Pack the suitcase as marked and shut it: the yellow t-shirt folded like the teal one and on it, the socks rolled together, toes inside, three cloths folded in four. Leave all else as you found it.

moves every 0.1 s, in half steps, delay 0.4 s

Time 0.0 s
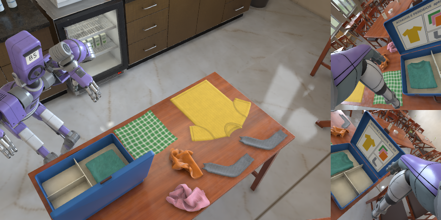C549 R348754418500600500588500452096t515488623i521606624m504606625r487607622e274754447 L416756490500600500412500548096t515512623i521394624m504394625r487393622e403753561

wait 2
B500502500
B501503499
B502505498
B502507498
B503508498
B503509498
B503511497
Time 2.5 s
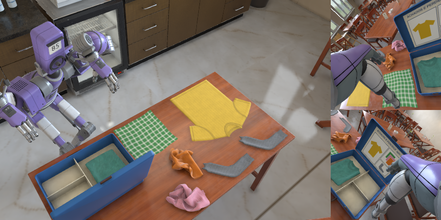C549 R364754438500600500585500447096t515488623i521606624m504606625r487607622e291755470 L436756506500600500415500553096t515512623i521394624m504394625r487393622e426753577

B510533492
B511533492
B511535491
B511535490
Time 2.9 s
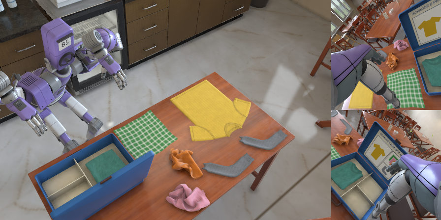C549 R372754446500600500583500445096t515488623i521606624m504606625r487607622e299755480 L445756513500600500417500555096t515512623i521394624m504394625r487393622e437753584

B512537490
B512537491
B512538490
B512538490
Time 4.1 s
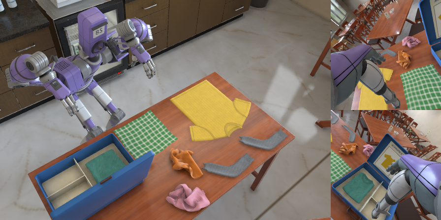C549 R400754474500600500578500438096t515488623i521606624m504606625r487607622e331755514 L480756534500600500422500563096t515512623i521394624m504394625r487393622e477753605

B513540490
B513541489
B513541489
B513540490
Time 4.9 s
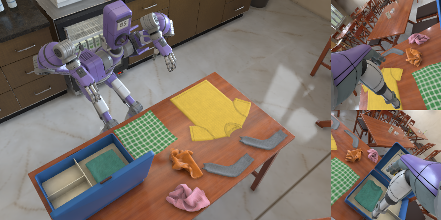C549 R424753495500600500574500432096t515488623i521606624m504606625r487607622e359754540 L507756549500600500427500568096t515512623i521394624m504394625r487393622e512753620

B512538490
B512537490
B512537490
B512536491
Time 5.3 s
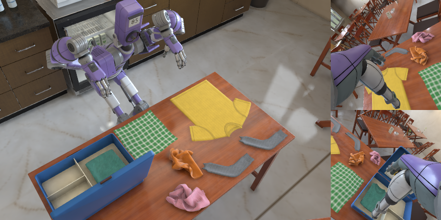C549 R434754502500600500572500430096t515488623i521606624m504606625r487607622e369755548 L519756554500600500429500570096t515512623i521394624m504394625r487393622e524753625

B511535491
B511536490
B511534491
B511534491
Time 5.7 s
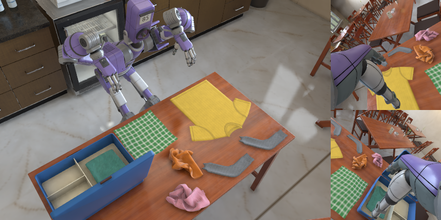C549 R445754510500600500569500428096t515488623i521606624m504606625r487607622e382755558 L532756559500600500431500572096t515512623i521394624m504394625r487393622e538753630

B510532492
B510531492
B510530492
B509529492
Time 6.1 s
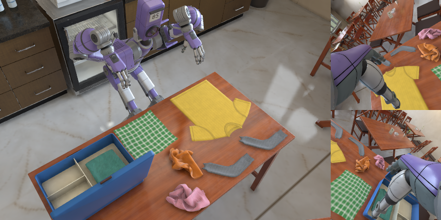C549 R457754518500600500567500426096t515488623i521606624m504606625r487607622e396754569 L545756564500600500433500574096t515512623i521394624m504394625r487393622e556753635

B509528493
B509527493
B508525493
B507524494
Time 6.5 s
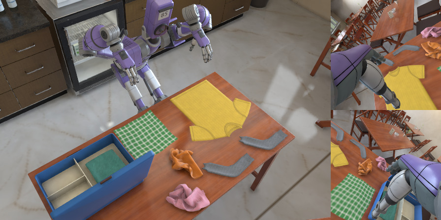C549 R465754523500600500566500424096t515488623i521606624m504606625r487607622e404754575 L554756567500600500435500576096t515512623i521394624m504394625r487393622e565753638

B507523494
B507521494
B507520495
B506519495
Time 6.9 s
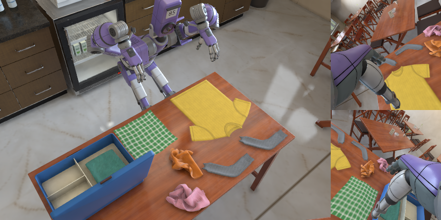C549 R474754529500600500564500423096t515488623i521606624m504606625r487607622e416754583 L564756571500600500436500577096t515512623i521394624m504394625r487393622e578753642

B505517495
B505516496
B505514497
B504513497
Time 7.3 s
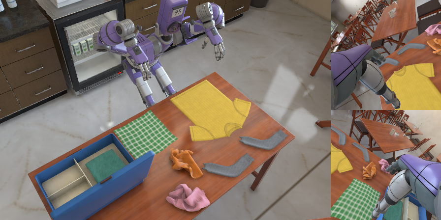C549 R480754532500600500563500422096t515488623i521606624m504606625r487607622e422754586 L570756573500600500438500578096t515512623i521394624m504394625r487393622e584753643

B503511497
B503510497
B503508498
B502506498
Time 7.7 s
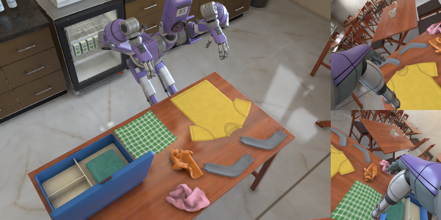C549 R485754535500600500562500421096t515488623i521606624m504606625r487607622e429754590 L576756574500600500439500579096t515512623i521394624m504394625r487393622e592753645

B501505499
hold
B501501500
hold
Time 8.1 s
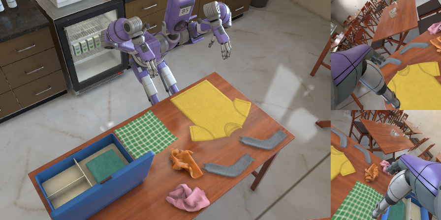C549 R488754536500600500561500421096t515488623i521606624m504606625r487607622e432754592 L579756575500600500439500579096t515512623i521394624m504394625r487393622e596753645

hold
hold
hold
R498500499
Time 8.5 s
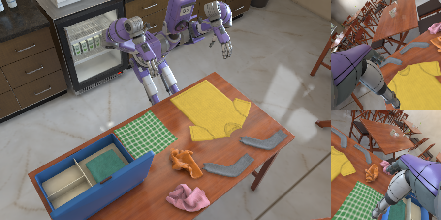C549 R488754536500600500561500421096t515488623i521606624m504606625r487607622e432754592 L580756575500600500439500579096t515512623i521394624m504394625r487393622e596753646

R491506494501504496500
R479512487503510493500
R466520478504516489500
R454530469507522483500e470534499
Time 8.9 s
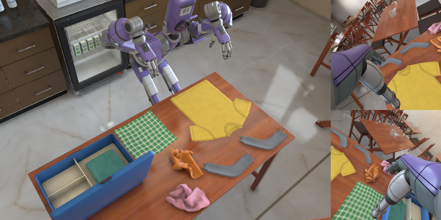C549 R488754536500600500561500421096t515488623i521606624m504606625r487607622e432754592 L580756575500600500439500579096t515512623i521394624m504394625r487393622e596753645

R449542462511526479500e464546498
R444556456512528475500e463560491
R449572451515530474500e464572488
R457586446518532471500e469582481
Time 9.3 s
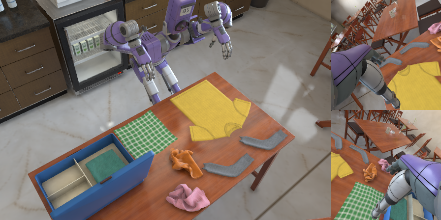C549 R482758532509600503551498414096t515488623i521606624m504606625r487607622e428760592 L580756575500600500439500579096t515512623i521394624m504394625r487393622e596753646

R473602444521530470500e476594475
R495616442524526473500e489600470
R521628442525522476500e506598459
R548638444526518483500e521602454
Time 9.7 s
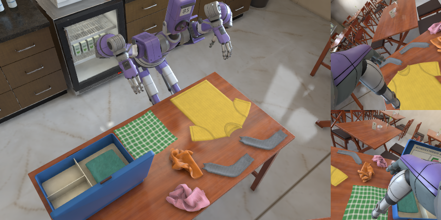C549 R472773521532594510530500405096t515488623i521606624m504606625r487607622e420776589 L580756575500600500439500579096t515512623i521394624m504394625r487393622e596753646

R575640453525512491500e539594447
R597640464523506501500e555584444
R620634475518498509500e568570443
R633620487511492515500e577558447
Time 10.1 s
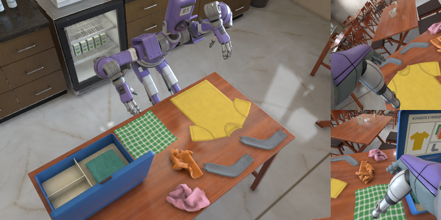C549 R477800509551583520514515402096t515488623i521606624m504606625r487607622e421798580 L580756575500600500439500579096t515512623i521394624m504394625r487393622e596753646

R641602499505488519500e585544450
R646584512500486522500e592532453
R649566521493484523500e597518457
R644548528487482523500e596506465
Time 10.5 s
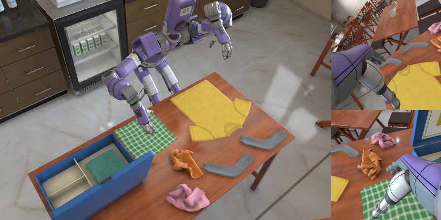C549 R501829504547582532514529405096t515488623i521606624m504606625r487607622e436814568 L580756575500600500439500579096t515512623i521394624m504394625r487393622e596753646

R636532531480480522500e596496470
R625518533477480521500e591488477
R616508534475482520500e587482483
R598500531474486517500e575478490
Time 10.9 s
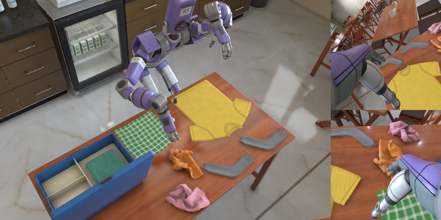C549 R533845508528590533520528406096t515488623i521606624m504606625r487607622e457819558 L580756575500600500439500579096t515512623i521394624m504394625r487393622e596753645

R585496530474486516500e568476493
R571492527476486512500e560476496
R556490521479490509500e548482500
R540490514484492507500e534484501
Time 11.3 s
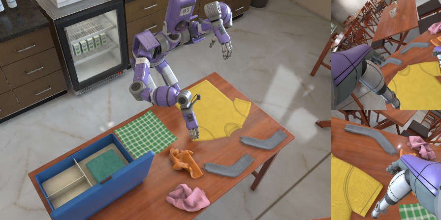C549 R558847515509598518530515406096t515488623i521606624m504606625r487607622e476815554 L580756575500600500439500579096t515512623i521394624m504394625r487393622e596753646

R528494511488494504500e523488501
R515496506e511492500
hold
R500500500500500500500
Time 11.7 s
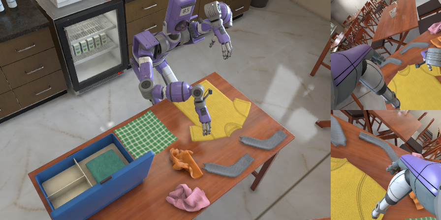C549 R570845519501600503537503407096t515488623i521606624m504606625r487607622e487810554 L580756575500600500439500579096t515512623i521394624m504394625r487393622e596753645

R500500500
hold
Rt500503501i500497501m500497500r500497500 L504504500t500497501i500503501m500503500r500503500
Rt500508501i500492501m500491500r500491500 L520524499500498500500t500492501i500508501m500509500r500509500
Rt500512501i500489501m500488500r500488500 L539544501500496500500t500488501i500511501m500512500r500512500
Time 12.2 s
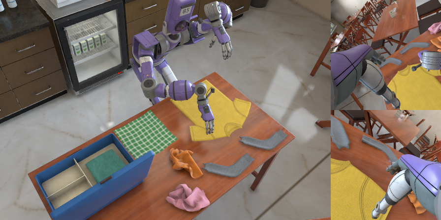C549 R572845519500600500538500407096t515488623i521606624m504606625r487607622e488809554 L580756575500600500439500579096t515512623i521394624m504394625r487393622e596753645

Rt500512500i500488500m500488500r500488500 L558564500500496500500t500489500i500512500m500512500r500512500
Rt500511500i500489500m500488500r500488500 L565574498500496500500t500489500i500511500m500512500r500512500
R500502500t500512500i500489500m500488500r500488500 L567578499500494500500t500488500i500511500m500512500r500512500
Rt500514500i500488500m500488500r500488500 L565576500500494500500t500487500i500512500m500512500r500512500e550546525
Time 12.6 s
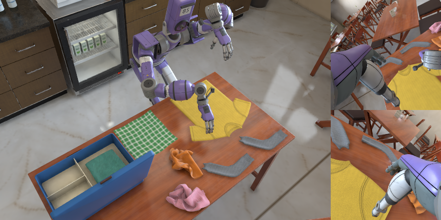C549 R572845520500600500538500407088t515495624i521598626m504598625r488599622e488809554 L584761575500600500438500579087t515504625i521402626m504402625r488401622e601757646

R500502500t500512500i500489500m500488500r500488500 L563576499500494500500t500488500i500511500m500512500r500512500
Rt500501500i500499500m500499500r500495500 L559572498500494500500t500499500i500501500m500501500r500505500
R500504500t500509499i500495499m500497499r500495500 L557574497500494500500t500491499i500504499m500503499r500505500
R501504498t500501500i500497500m500497500 L556572499500494500500t499500500i500503500m500503500
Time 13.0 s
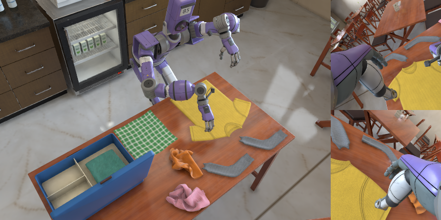C549 R572845520500600500538500407059t515510624i521584626m504584625r488584622e488810554 L598778575500600500435500576059t515490624i521416626m504416625r488416622e614768651

R501504498t500503500i500495500 L555570498500494500500t500496500i500505500r500503500
R500504500t500502500i500499500m500499500 L551570497500494500500t500498500i500501500m500500501e522536520
R500506500t501515498i500492499m500497499 L546566497500494500500t501485498i500508499m500503499
R500506500t500501500i500499500m500499500 L544566498500494500500t500499500i500501500m500501500
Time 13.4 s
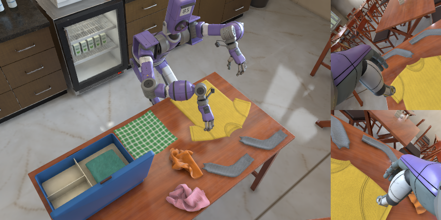C549 R572846519500600500538500407044t515519624i521577625m504578625r488576622e488810554 L611794575500600500432500573045t515482624i521423625m504422625r488424622e621778655

R503504499t500505499i500496500m500497500 L540566497500494500500t500494499i500505499m500504499
R503504499t499493501i500503501m500500501 L538564496500494500500t500506501i500497501m500500501
R501506498i500502500 L538564496500494500500
R500508500t500495501 L535562495500496500500t500505501
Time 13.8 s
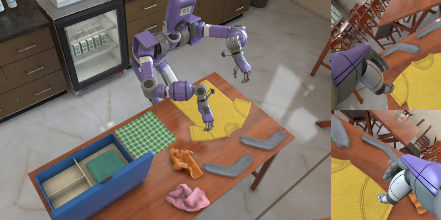C549 R572847519500600500538500407034t515525624i521572625m504575625r488575622e488810554 L621807574500600500429500570034t515476624i521428625m504425625r488425622e625785659

R500506500 L531562493500494500500i500499500e505524504
R501506498 L529562492498494499500e504522501
R501508498 L523558492498494499500e503522503
R501510498499498502500 L521558491500494500500e501526498
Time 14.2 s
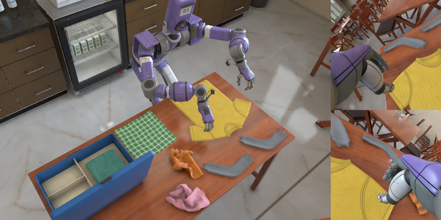C549 R573848519500600500538500407038t515521624i521573625m504574626r488575622e489811554 L629821573500600500426500567038t515479624i521426626m504426626r488425622e628793661

R501508498 L517556490500494500500
R501510498 L513556490
R501512498 L511556489500496500500
R503516499 L511554489
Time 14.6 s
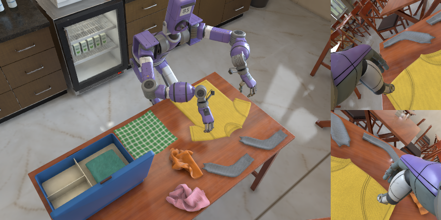C549 R573850519500600500538500408040t515519625i521574625m504574626r488575622e489812554 L635836572500600500423500563040t515481625i521426626m504425626r488425622e628800661

R503522497 L509552489
R504530495 L506550490
R503534493 L506548491
R505536493 L505546493e497516497
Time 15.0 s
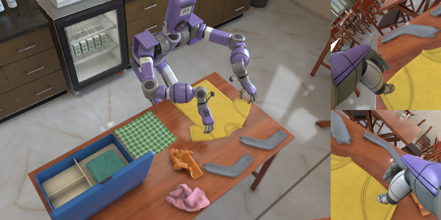C549 R573853519500600500539500408040t515519625i521574625m504574626r488575622e489813555 L638848569500600500421499561040t515481625i521426626m504425626r488425622e628806660

R504528495 L506534496e498508499
R503520497 L503522497
R501512498 L501512498
R500504500
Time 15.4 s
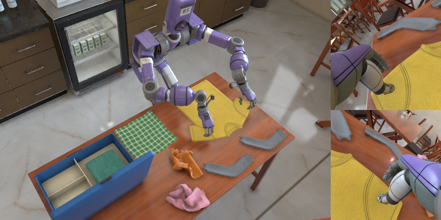C549 R574859517499600500539500408040t515519625i521574625m504574626r488575622e490816555 L639858567500600501421499561040t515481625i521426626m504425626r488425622e627810658

hold
hold
R500502500 L500502500
R500506500 L500508500
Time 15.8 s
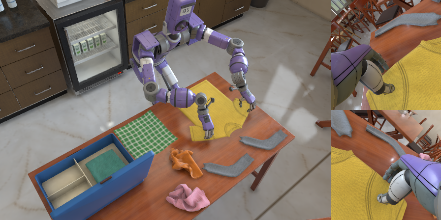C549 R574863517500600500539500408040t515519625i521574625m504574626r488575622e490818555 L640862567500600500421500561040t515481625i521426626m504425626r488425622e627812658

R500512500 L500512500
R500514500 L500512500
R500514500 L501512498
R500512500 L501512498
R500510500 L500510500
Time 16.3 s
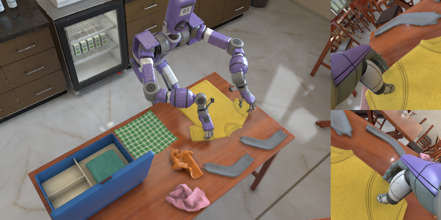C549 R574863517500600500539500408040t515519625i521574625m504574626r488575622e490818556 L640864567500600500421500561040t515481625i521426626m504425626r488425622e626812658

R500508500 L499508502
hold
L500504500
Lm500500499
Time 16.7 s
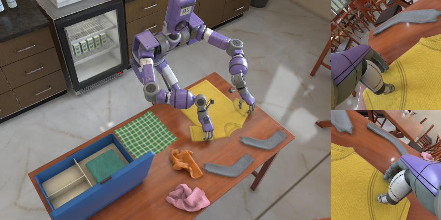C549 R574866517500600500539500408040t515519625i521574625m504574626r488575622e490820556 L640866567500600500421500561040t515481625i521426626m504425626r488425622e626814658

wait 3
Rm500500499
Rt500505500i500497500m500496500r500496500 Lt500496500i500504500m500503501r500504500
Rt500506500i500496500m500495500r500495500 Lt500495500i500505500m500504501r500505500
Ri500496500r500495500 Lt500495500i500505500m500505500r500505500
Rt500505500i500496500m500495500r500495500 L500504500499500497500t500495500i500506500m500506500r500505500
Rt500505500i500496500m500495500r500495500 Lt500495500i500506500m500506500r500505500
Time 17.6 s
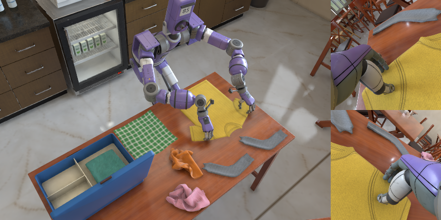C549 R574867517500600500539500408039t515520625i521574625m504574625r488575622e490820556 L640867567500600500421500561040t515480625i521426626m504426625r488426622e626814658

R498506499498500499500t500505500i500496500m500495500r500495500 Lt500495500i500506500m500505500r500505500
Rt500506500i500496500m500495500r500495500 Lt500494500i500506500m500506500r500505500
Rt500506500i500496500m500495500r500495500 Lt500494500i500506500m500506500r500505500
R501506498t500506499i500496500m500495500r500495500 L501504498498500499500t500494500i500506500m500505500r500505500
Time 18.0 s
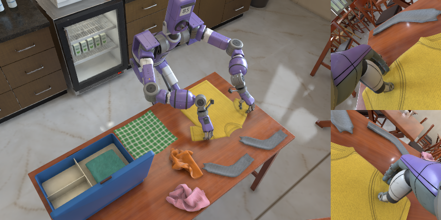C549 R574866517500600500539500408029t515524625i521568625m504567625r488568622e490820556 L640866567501600499421501561028t515476625i521433626m504433626r488433622e626814658

R501506498498500499500t500507499i500496500m500495500r500495500 L501504498499500497500t500494500i500506500m500506500r500505500
Rt500507499i500496500m500495500r500495500 Lt500493500i500506500m500506500r500505500
Ri500496500m500495500r500495500 L502506501t500493500i500507500m500506500r500505500
Rt500504500i500496500m500494500r500494500 Lt500492499i500507499m500506499r500505500
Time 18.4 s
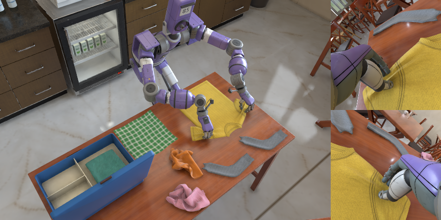C549 R574866517500600499539499408020t515528625i521564625m504562626r488563622e490820556 L640866567501600499421501561018t515472625i521439626m504439626r488438622e626814658

Rt500504500i500495500m500494500r500494500 L502506501498500499500t500492499i500508498m500506499r500505500
Rt500504500i500495500m500494499r500494500 Lt500491499m500506500r500506500
Rt500505500i500495500m500494499r500494500 Lt500496499m500505500r500506500
Rt500506500i500495500m500494500r500495500 Lt500492498i499503499m500502499r500505500
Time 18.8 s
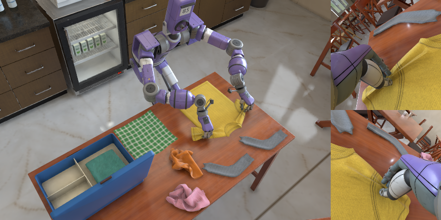C549 R574866517501600498539498408008t515534624i521559625m504556626r488556622e490820556 L640866567502600499421502561004t515466625i521447626m504446626r488445622e626814658

Rt500506500i500495500 Lt502478492i498511496m500506496
Rt500502499i500494499 Lt503467486i498517492m501509494
Rt500508498m500497499 Lt505461482i498521490m501511494
Rt501521493i499490496m501493496
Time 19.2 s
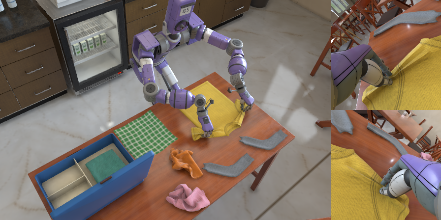C549 R574866517501600498539498408000t515536625i521554626m504550626r487549622e490820556 L640866567502600498421503561002t515466626i521449626m504449627r488451622e626814658

Rt503533487i498484493m501491495
Rt504538481i498481490m501489493
Li497522490
Ri495482491
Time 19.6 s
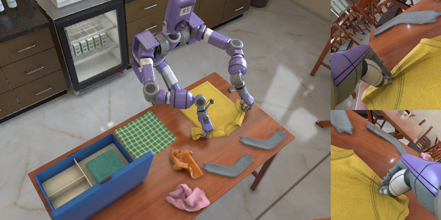C549 R574866517501600498539498408000t515536626i521551626m504548626r488547622e490820556 L640866567502600498421503561000t515463626i521448626m504449626r488453622e626814658

Rt504536482
Lt504461481
Lm502511494
hold
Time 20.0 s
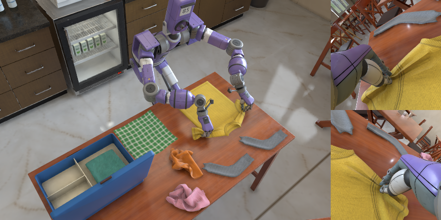C549 R574866517501600498539498408000t515539625i522551626m505549626r488547622e490820556 L640866567502600498421503561000t515464626i522449626m503449626r488453622e626814658

hold
hold
R500504500498500499500 L502504501
R501494498496500499500 L503494499499500497500
R501482496496500499500 L503480497498502495500
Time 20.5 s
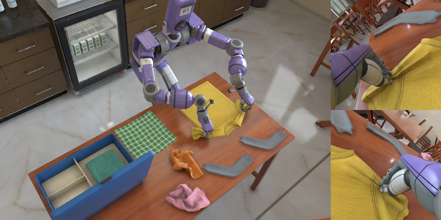C549 R574866517501600498539498408000t516540625i522552626m505549626r488547622e490820556 L640866567502600498421503561000t516464626i522449626m509450626r488453622e626814658

R502464494494498498500e495482496 L504464495496502494500
R504454495491498496500e496476494 L504454495494502493500
R505450493491498496500 L504450495494502493500
R505452493493498497500 L505450493494502493500
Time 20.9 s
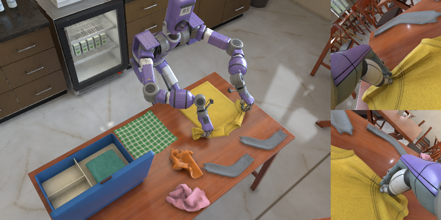C549 R575865517501600497539496408000t516540625i522552626m505549626r488547622e489819556 L640865566503600497421504561000t516464626i522449626m509450626r488453622e627814659

R505452493493496497500 L505452493495502491500e503476503
R505452493491496496500 L504452495495504491500e503474503
R504452495491498496500 L504452495494504493500e503478503
R504452495491498496500 L505454493494502493500
